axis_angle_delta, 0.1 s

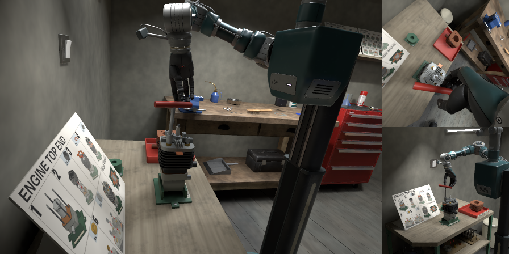R 441 12 1142, -15 48 -86, -13 -87 -47, 38, tips 15 21 124, 21 73 125, 3 73 125, -13 74 121, -27 76 109. Base. Camera 573 646 1265, -25 -92 -30, -97 23 12

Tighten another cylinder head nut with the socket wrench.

position: 0.1 1.7 -1.0; rotation: -0.96 -0.24 0.13 11.2; gripper: 3.8; thumb: 0.0 -0.1 0.0; index: 0.0 0.0 0.0; middle: 0.0 0.0 0.0; ring: 0.0 0.0 0.0; little: 0.0 0.0 0.0
base: 0.0 0.0 0.1
